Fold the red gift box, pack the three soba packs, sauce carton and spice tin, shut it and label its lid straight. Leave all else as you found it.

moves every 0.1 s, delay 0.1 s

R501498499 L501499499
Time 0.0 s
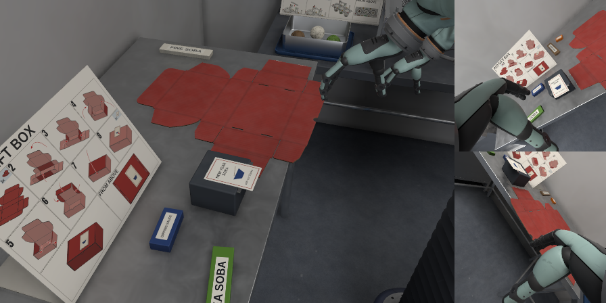C542 R613659486500600500400500504081t513490603i518589604m503590605e681571523 L555605405500600500600500495081t513510603i518411604m503411605e592537334

L502499500501500500500
L505502503503499497500
L510506508508497492500e496506500
L515511514513495487500e493511499
L522513521518492482500e490517498
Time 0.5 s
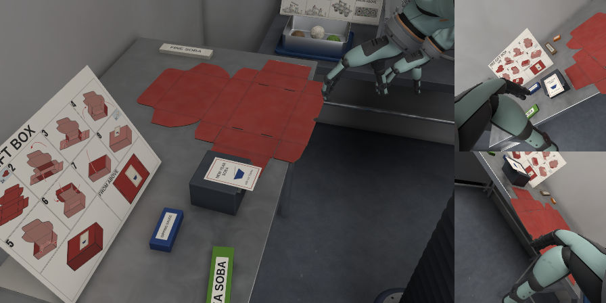C542 R613659486500600500400500504081t513490603i518589604m503590605e681571523 L558607408508599508600492498081t513510603i518411604m503410605e590540333

L528513528523489476500e488522497
L532510533527485470500e486528496
L535503537531480463500e485533494
L535493540533476456500e486536492
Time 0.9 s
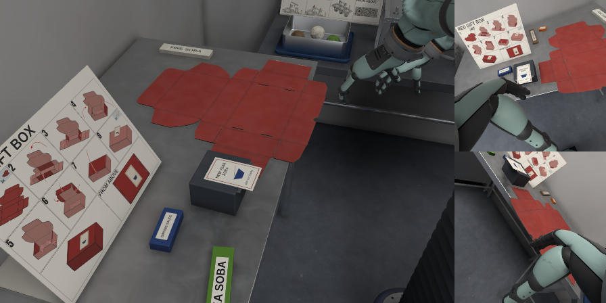C542 R613659486500600500400500504081t513490603i518589604m503590605e681571523 L571612423539580546588453507081t513510603i518411604m503410605e585551332

L529480541534471449500e487541492
L518468538535467441500e488546489
L503457530534464433500e490550488
L485451519532463426500e493553487
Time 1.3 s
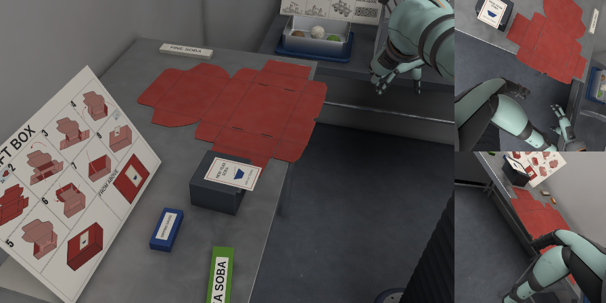C542 R613659486500600500400500504081t513490603i518589604m503590605e681571523 L581600442541507591523403497081t513510603i518411604m503410605e580568328

L467451506531464421500e497555486
L452455491530467417500e501554485
L442466476530471414500e505553484
L438479464530475413500
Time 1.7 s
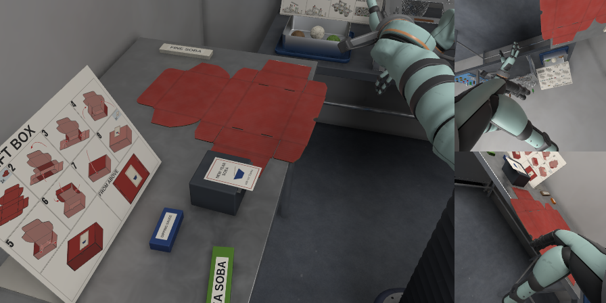C542 R613659486500600500400500504081t513490603i518589604m503590605e682571523 L562579443462461584434448445081t513510603i518411604m503410605e580589321

L439492455531480413500
L445506449532484415500
L453519446532487418500
L464528445532489421500
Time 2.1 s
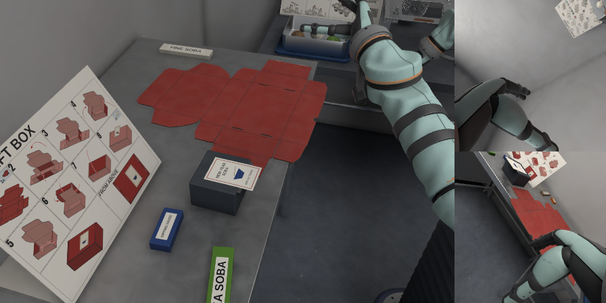C542 R613659486500600500400500504081t513490603i518589604m503590605e681571523 L535580423420517558463562431081t513510603i518411604m503410605e586607314

L475535445532491425500e521539484
L484541443530490429500e524538483
L493546437525489434500e528534478
L501550429518487441500e532529472
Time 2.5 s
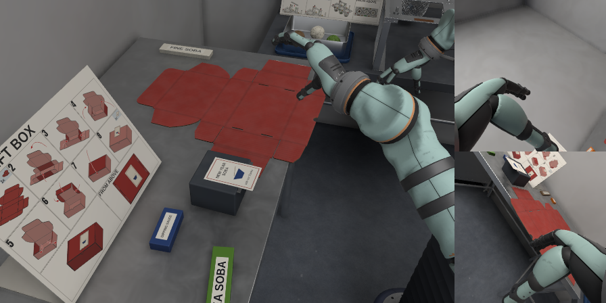C542 R613659486500600500400500504081t513490603i518589604m503590605e682571523 L526598399459561568558575468081t513510603i518411604m503410605e596622304

L510550424510486450500e534523468
L517546425501486461500e534516468
L520540430495487471500e531509470
L521534437491489478500e528504472
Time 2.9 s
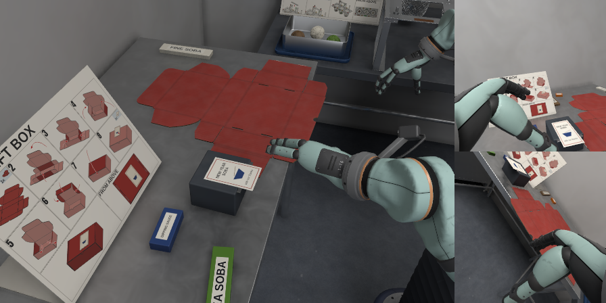C542 R613659485500600500400500504081t513490603i518589604m503590605e682571523 L532620368490570571597522492081t513510603i518411604m503410605e611630291

L522527446490492483500e524501477
L520520455490494486500e520498481
L517514464491495490500e515497485
L513509475493496493500e510497489
